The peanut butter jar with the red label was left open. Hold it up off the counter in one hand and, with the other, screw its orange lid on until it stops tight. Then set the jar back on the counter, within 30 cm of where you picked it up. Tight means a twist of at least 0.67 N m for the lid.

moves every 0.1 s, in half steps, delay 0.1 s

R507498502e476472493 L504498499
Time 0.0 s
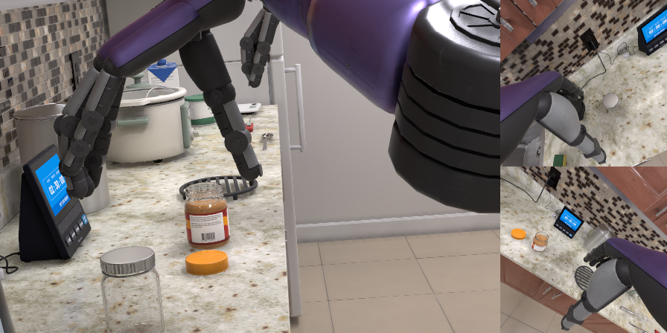C513 R521551676500600500400500503168t526481716i537682718m507683719r478684713l451681680e673498712 L467556499500600500600500497168t526519716i537318718m507317719r478316713l451319680e540523388

hold
Li502500500m501500500r500518502l500504502
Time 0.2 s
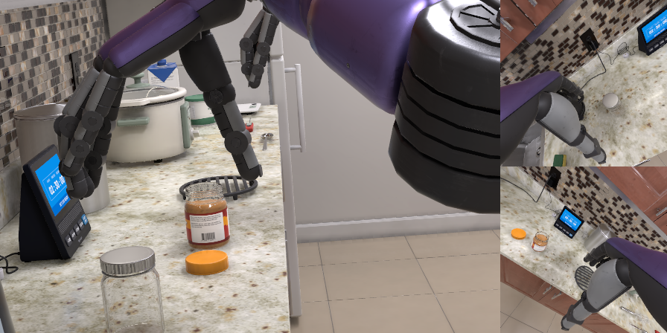C513 R521551676500600500400500503168t526481716i537682718m507683719r478684713l451681680e673499712 L467557499500600500600500497168t526519716i537318718m507317719r478316713l451319680e540523388

Li503500500m502500500r501572489l503539511
Li504500500m503500500r503601448l510592492
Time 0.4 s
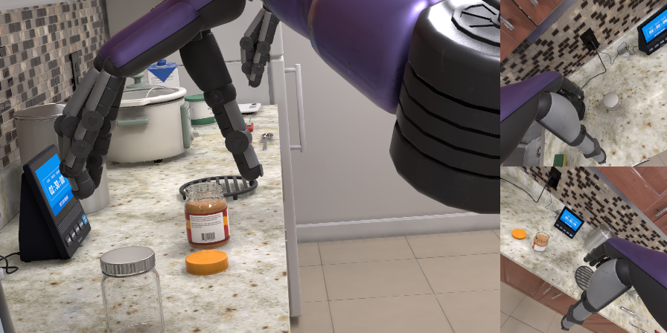C513 R521551676500600500400500503168t526481716i537682718m507683719r478684713l451681680e673497712 L468556499500600500600500497168t526518716i539318718m508317719r478351713l452334686e540523388

Lm503500500r504580408l512602442
Lr504534429l508559422
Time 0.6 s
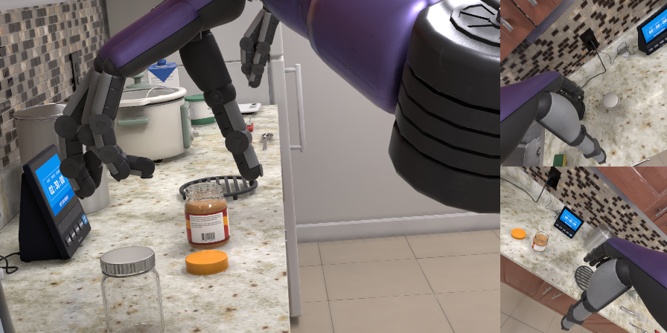C513 R521551676500600500400500503168t526481716i537682718m507683719r478684713l451681680e673498712 L468557499500600500600500497168t526519716i541318718m510317719r480415674l458399681e540523388

Lr501505469l502513444
Ll501499481
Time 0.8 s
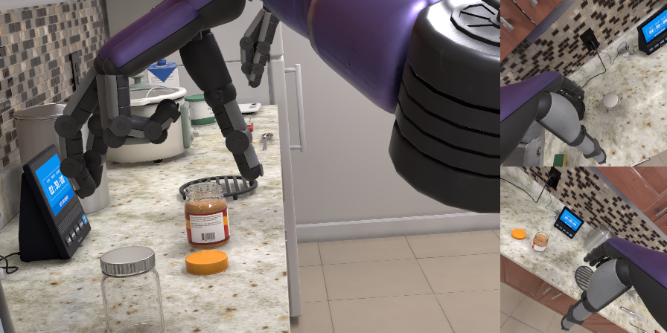C513 R521551676500600500400500503168t526481716i537682718m507683719r478684713l451681680e673498712 L468556499500600500600500498168t526519716i541318718m511317719r482431624l463434619e540523388

Lr500500496
Lr500500496l501500497
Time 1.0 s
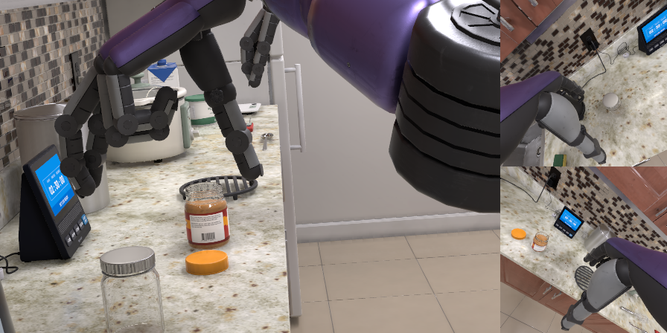C513 R521551676500600500400500503168t526481716i537682718m507683719r478684713l451681680e673498712 L467556499500600500600500497168t526519716i541318718m511317719r483431622l463433610e540523388

Ri502500500m501500500r500482502l500496502 Lr500500496
Ri503500500m502500500r501428489l503461511 Lr500500497l500499497
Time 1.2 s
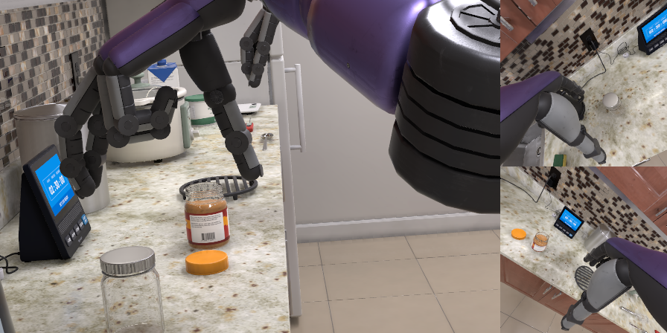C513 R521551676500600500400500503168t526481716i537682718m507683719r478678714l451679681e673498712 L468556499500600500600500497168t526519716i541318718m511317719r483431619l463433607e540523388

Ri504500500m503500500r503399448l510408492 Lr500499498l500499498
Rm503500500r504420408l513398442 Lr500499498l500499498
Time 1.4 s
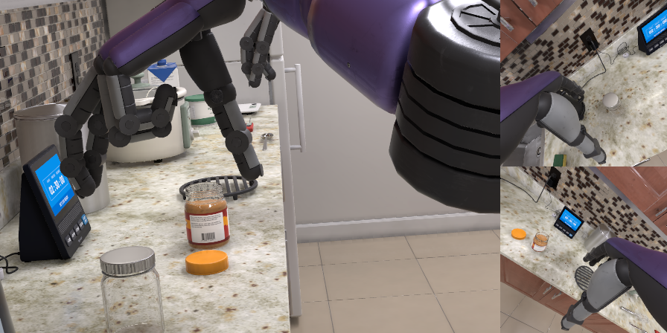C513 R521551676500600500400500503168t526482716i539682718m509683719r478626707l453649690e673498712 L468556499500600500600500497168t526519716i541318718m511317719r483431617l463433606e540523388

Rr504466429l508441422
Rr501495469l502487443
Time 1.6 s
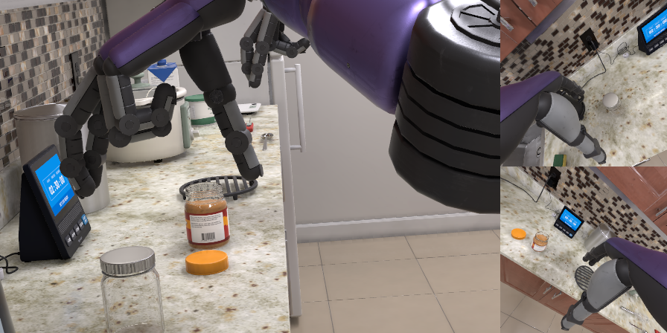C513 R521551676500600500400500503168t526481716i541682718m511683719r482570636l463568644e673497712 L468556499500600500600500497168t526519716i541318718m511317719r483430616l463432605e540523388

R507500502l500501481
Rt500501500i500498501m500499500r500501493l500502492 Lt500499500i500502500m500501500
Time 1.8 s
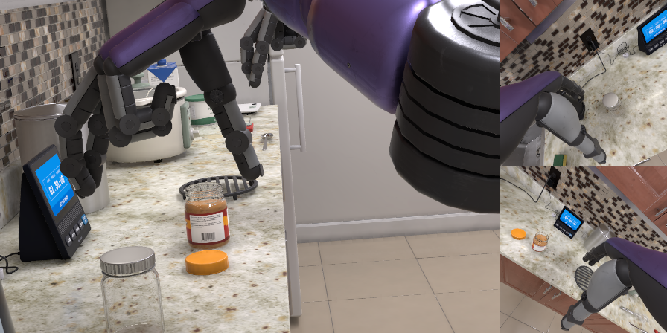C513 R521551676500600500400500503168t526481716i541682718m511683719r483569623l463567609e673498712 L468556499500600500600500497168t526519716i541318718m511317719r483430616l463432605e540523388

R504504499496502501500t500509502i500488501m500491500r500501493 L503502509t500491502i500512501m500509500
R497510494491502503500t500514502i500486501m500488500 L504510524500502500500t500486502i500515501m500512500
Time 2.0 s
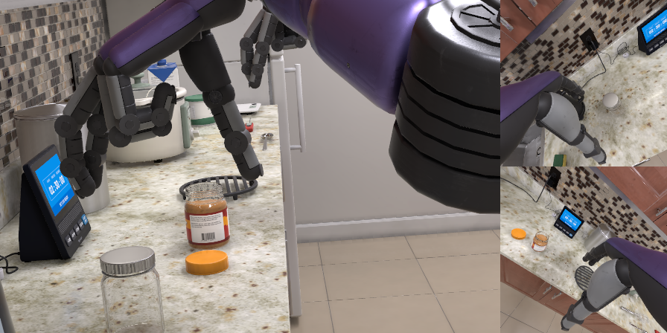C513 R521551676500600500400500503168t526482716i541680719m511682719r483570618l462568606e673498712 L467557499500600500600500497168t526518716i541321719m511318719r483430616l463432605e540523388

R487522487486504503500t500513501i500489499m500488500l501500499 L506522547500506500500t500487501i500513500m500512500
R478536480479508504500i500490499m500488500e460504502 L508532568499508501500i500511500m500512500
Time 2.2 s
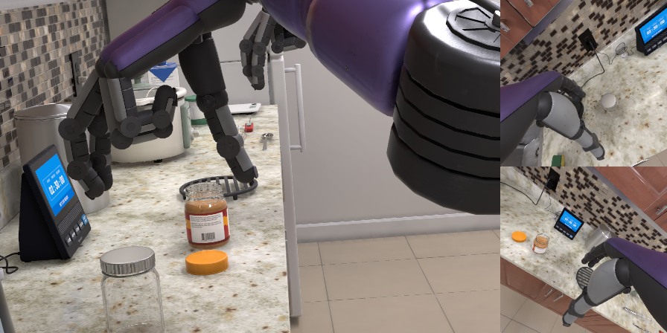C513 R519553673499600494400499504149t526493718i541667719m511671719r483570616l462568605e672501713 L468559504501600500600499495148t526507718i541335720m511329719r483430616l463432605e539524392

R471542473474510505500i500488500m500488500e462510504 L506536578499510501500i500511500m500512500
R471542473473510507500i500487500m500488500e463516505 L509536581500510503500i500512500m500512500
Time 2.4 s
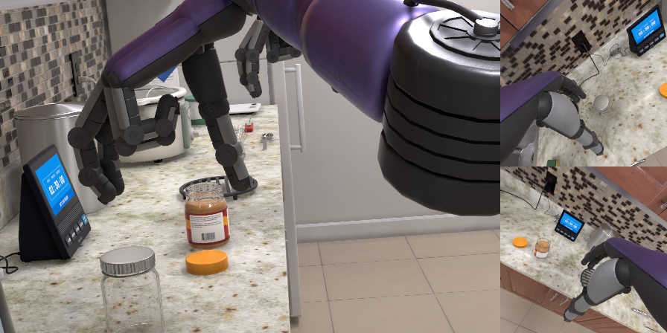C513 R516557671498599488400499507138t526499720i541661719m511665719r483570616l463568604e671501713 L468562510501600499600499493137t526501720i541340719m511336719r483430616l463432605e538525395

R471540473473510510500t500504498i500494500m500488500e465522507 L509534581503508503500t500496498i500512500m500512500
R471542470473510510500t500510500i500495500m500495500e467524507 L509536581503508503500t500490500i500512500m500512500
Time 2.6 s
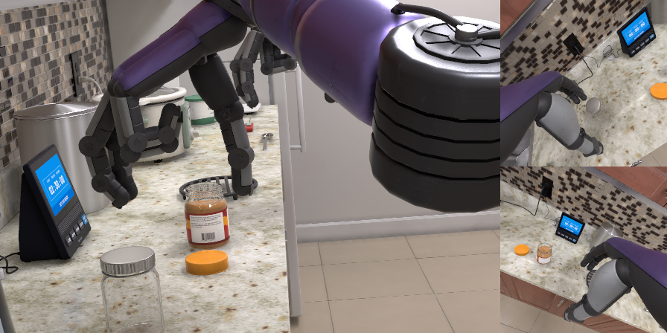C513 R512561667497598478401499510131t526497718i541653719m511657719r483570616l463568604e669504714 L469566519501600499599499489130t526503718i541348719m511344719r483430616l463432605e537526401

R471542470473510510500t500512500m500495500e466522505 L507538579503510503500t500488500i500505500m500512500
R471544470473510510500t500512500e467520504 L509540581503510503500t500488500i500504500m500505500
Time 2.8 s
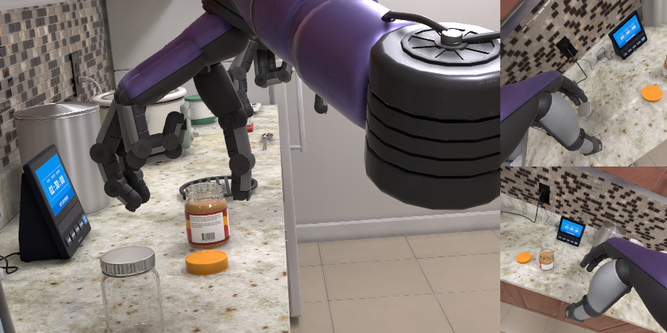C513 R507567662493594467401498514118t526507718i541650719m511652719r483570616l463568604e666509715 L469571529501600499599498485112t526493718i541356719m511354719r483430616l463432605e536529411

R469542471473512510500t500502500i500497500m500497500r500500499l500500499e465510501 L507536579503510503500t500489500m500505500
R472542471473512510500t500510500i500493500m500493499r500501496l500501496e467508501 L509536581503508503500t500489500
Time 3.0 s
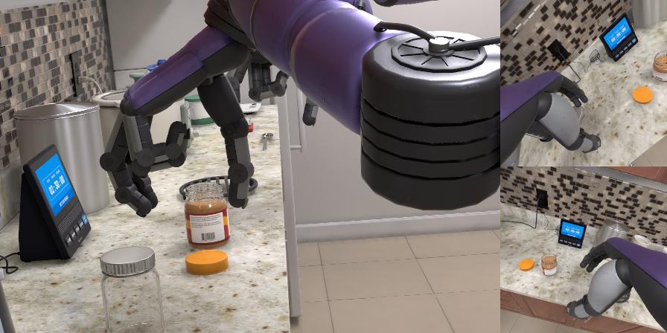C513 R503570658491591460401498517111t526512718i541650719m511650719r483570616l463568604e665510716 L470575536502600498598498482104t527487718i541357719m511356719r483430616l463432605e536530414

R472542471473512510500t500502500i500499500m500499500r500501500l501500500e465508501 L510536579504508504500t500498500i500503500m500503500r500499499l501500499
R472542471472512511500t500511500i500497500m500496500r500501498l501500499e463522502 L510538579504510504500t500490500i500507500m500506499r500499496l501499496
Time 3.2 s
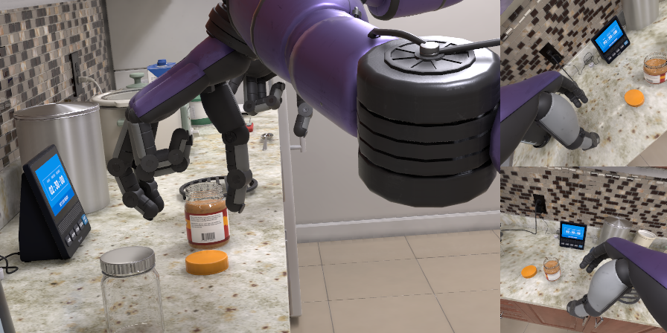C513 R499575654488587452402498520103t526516718i541645719m511646719r483571613l462569602e663512716 L470579544502600498598498479096t526481718i541358719m511358719r483430616l463432605e536531421

R473542473473512510500t500498500i500504500m500503501r500500502l500499502e463512500 L508536576504510504500t500498500i500501500m500501500r500499500l501500500e506510552
R476540473474512511500m500503500e463512500 L506532572504508504500t500489499i500503499m500503499r500500498l500500498e507478544
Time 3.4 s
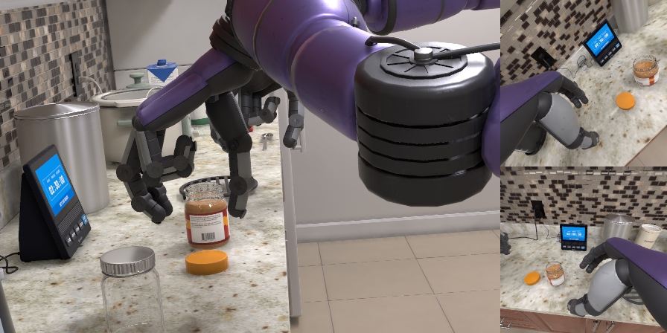C513 R495579650485581444403498524100t527520718i541645719m511646719r483571613l463569603e661516716 L471583553502600498597498475088t526477718i541363720m511362719r483429613l463431602e537533428

R478534471474512511500e460494497 L506528567504508504500t500502500i501496500m500497501r500500502l500500502e508460543
R479534473476510510500e452460491 L508526562504506504500t500503500e511464545
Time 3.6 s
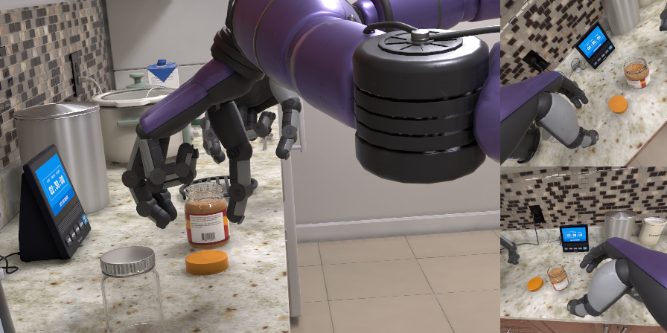C513 R491583647481575437404498527107t526516718i541649719m511649719r483570615l462568604e659521717 L471587561502600498596498472084t527473717i541363719m511362718r483430614l463431602e537530433

R476534473477510508500e439436486 L508528562504506504500e511490548
R478532474480512508500e438446485 L505528554506506503500i500499500m500499500e511518543
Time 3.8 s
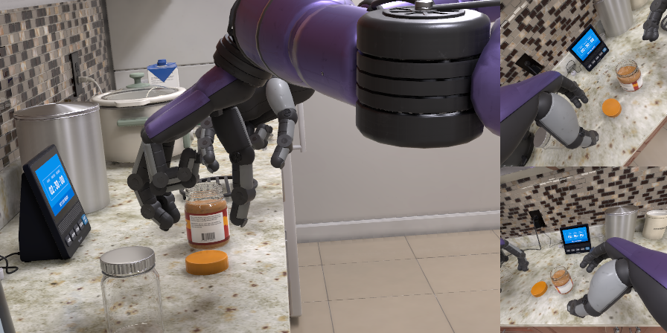C513 R488587643479569431404499528108t526515718i541649719m511649719r483570615l462568604e657521717 L472591568502600498595498470091t526477718i542359719m511359720r483429615l463431604e539524439

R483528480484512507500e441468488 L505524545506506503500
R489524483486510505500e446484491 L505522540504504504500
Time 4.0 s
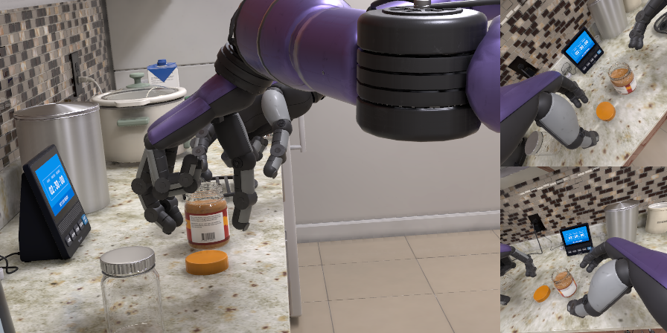C513 R484590640475564427405499531108t526515718i541649719m511649719r483570615l462568604e653518716 L472594573502600498594498467093t526478718i542359719m511359720r483429616l463431604e540524444

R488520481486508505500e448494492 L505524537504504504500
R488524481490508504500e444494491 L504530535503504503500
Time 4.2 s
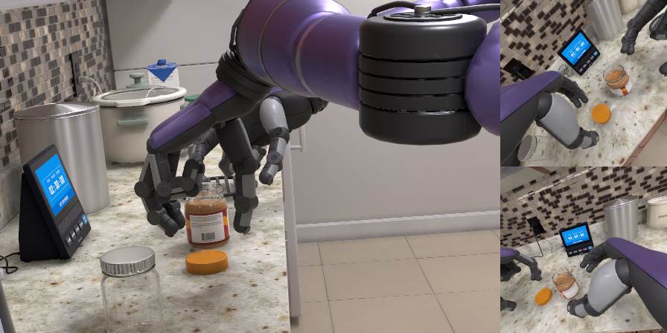C513 R482593638473559424406500533108t526515718i541649719m511649719r483570615l462568604e650518716 L472596578501600499594499466093t526478718i542359719m511359720r483429616l463431604e541525447

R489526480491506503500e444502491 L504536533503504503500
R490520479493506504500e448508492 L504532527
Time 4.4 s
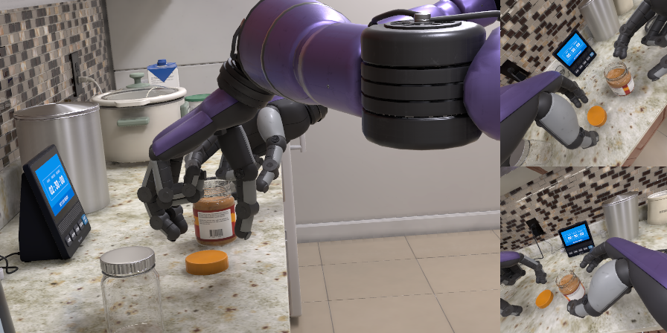C513 R479596635471555422406500535108t526515718i541649719m511649719r483570615l462568604e646520715 L472601582501600499593499464093t526478718i542359719m511359720r483429616l463431604e542529452

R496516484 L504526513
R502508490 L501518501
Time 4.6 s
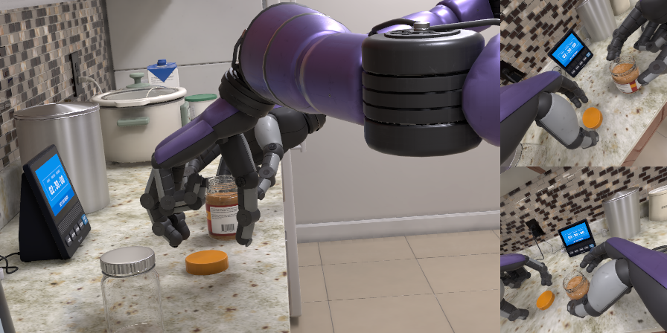C513 R478599633470554421407500536108t526515718i541649719m511649719r483571615l462568604e644521715 L472604585500600499593499463093t526478718i542358719m511359720r483429616l463431604e542530454

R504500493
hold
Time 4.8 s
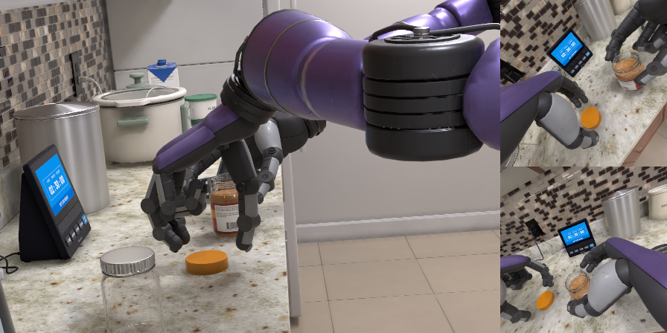C513 R478600633469554422407500536108t526515718i541649719m511649719r483571615l462568604e643521715 L472606584500600500593500463093t526478718i542358719m511359720r483429616l463431604e542531454

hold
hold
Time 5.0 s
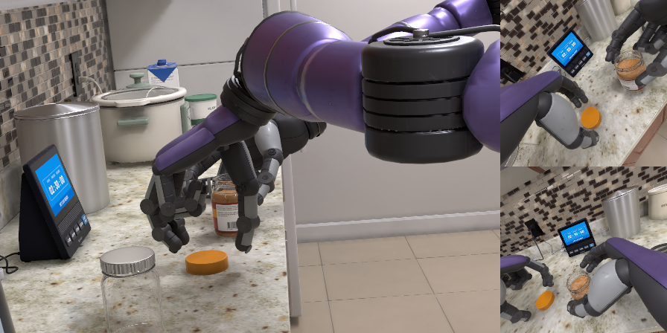C513 R478600633469554422407499537108t526515718i541649719m511649719r483571615l462568604e643521715 L472606584500600500593500463093t526478718i542358719m511359720r483429616l463431604e542531453

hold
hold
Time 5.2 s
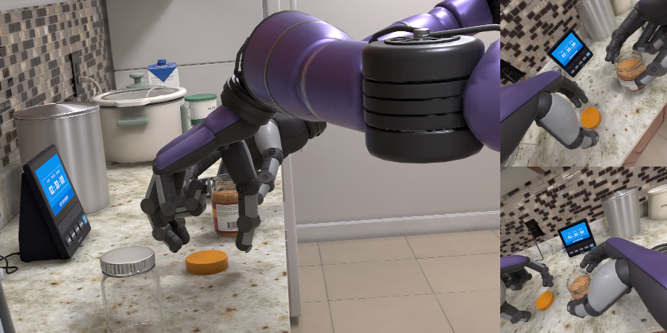C513 R478600633469554422407499537108t526515718i541649719m511649719r483571615l462568604e643520715 L472606584500600500593500463093t526478718i542358719m511359720r483429616l463431604e542531453

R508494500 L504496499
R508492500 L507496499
